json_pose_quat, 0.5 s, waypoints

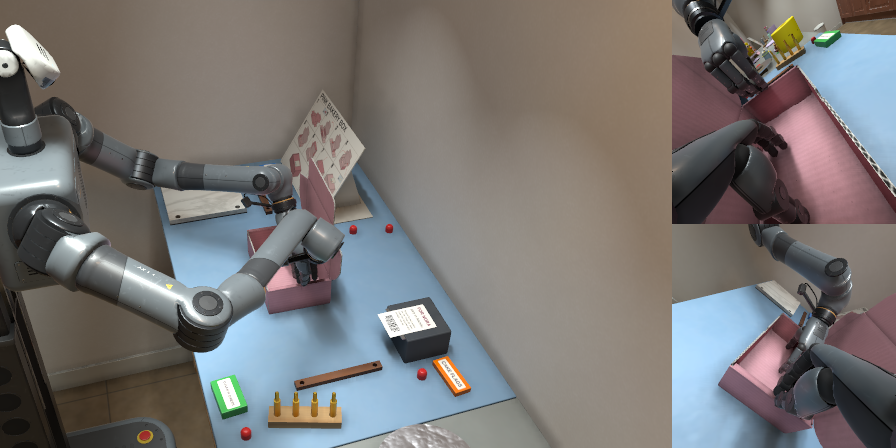R 578 -78 954, 1 0 -100, 0 100 0, 0, tips 16 43 123, 24 54 125, 6 51 124, -13 51 121. L 589 79 878, 2 -1 -100, -21 98 -1, 81, tips 17 2 124, 28 -95 125, 6 -96 125, -17 -95 121. Base. Camera 228 -1265 2059, 27 75 -60, 95 -31 4
{"right": {"position": [0.578, -0.078, 0.954], "rotation": [0.005, 0.002, 1.000, -0.002], "gripper": 0.000, "thumb": [0.016, 0.043, 0.123], "index": [0.024, 0.054, 0.125], "middle": [0.006, 0.051, 0.124], "ring": [-0.013, 0.051, 0.121]}, "left": {"position": [0.589, 0.079, 0.878], "rotation": [0.009, -0.108, 0.994, -0.006], "gripper": 0.081, "thumb": [0.017, 0.002, 0.124], "index": [0.028, -0.095, 0.125], "middle": [0.006, -0.096, 0.125], "ring": [-0.017, -0.095, 0.121]}, "base": [0.000, 0.000, 0.000]}

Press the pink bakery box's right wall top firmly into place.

{"right": {"position": [0.581, -0.078, 0.964], "rotation": [0.002, 0.003, 1.000, -0.005], "gripper": 0.011, "thumb": [0.016, 0.027, 0.124], "index": [0.025, 0.066, 0.126], "middle": [0.006, 0.067, 0.127], "ring": [-0.014, 0.068, 0.122]}, "left": {"position": [0.588, 0.083, 0.866], "rotation": [0.001, -0.111, 0.994, 0.002], "gripper": 0.064, "thumb": [0.017, -0.013, 0.125], "index": [0.027, -0.086, 0.126], "middle": [0.006, -0.091, 0.125]}}
